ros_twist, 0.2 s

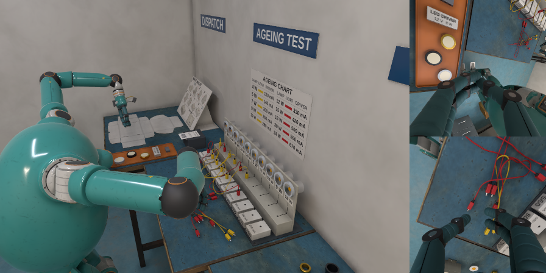R 408 -251 104, 8 -2 -100, 93 37 7, 24, tips 0 -21 145, 12 20 147, -12 20 147. L 360 395 230, -2 -51 -86, -3 -86 51, 0, tips 0 5 144, 12 -3 146, -12 -3 146. Base. Camera 36 -984 824, 44 78 -45, 86 -51 -3

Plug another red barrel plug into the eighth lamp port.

right_twist: {linear: {x: -0.026, y: -0.026, z: -0.069}, angular: {x: 0.01, y: 0.18, z: -1.27}}
right_gripper: {position: 0.024}
right_thumb: {thumb_x: 0.000, thumb_y: 0.000, thumb_z: 0.000}
right_index: {index_x: 0.000, index_y: 0.000, index_z: 0.000}
right_middle: {middle_x: 0.000, middle_y: 0.000, middle_z: 0.000}
left_twist: {linear: {x: 0.000, y: 0.000, z: 0.000}, angular: {x: 0.00, y: 0.00, z: 0.00}}
left_gripper: {position: 0.000}
left_thumb: {thumb_x: 0.000, thumb_y: 0.000, thumb_z: 0.000}
left_index: {index_x: 0.000, index_y: 0.000, index_z: 0.000}
left_middle: {middle_x: 0.000, middle_y: 0.000, middle_z: 0.000}
cmd_vel: {linear: {x: 0.000, y: 0.000}, angular: {z: 0.00}}
